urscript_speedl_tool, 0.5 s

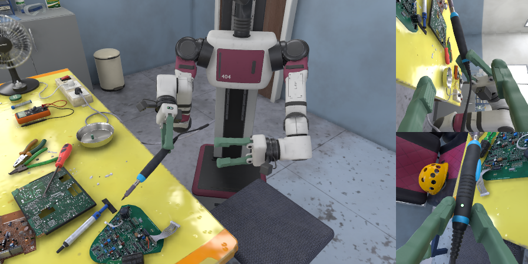R -93 506 650, 6 53 -85, -35 80 48, 19. L 61 497 610, -99 11 6, -12 -97 -19, 75. Camera 703, 0 57 82, 100 1 0

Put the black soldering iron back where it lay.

speedl(in_tool([0.109, 0.055, 0.055, -0.52, 0.40, -0.13]), a=5) # right
rq_move(254) # right
speedl(in_tool([-0.031, -0.018, -0.173, -0.05, 0.22, -0.02]), a=5) # left
rq_move(1) # left
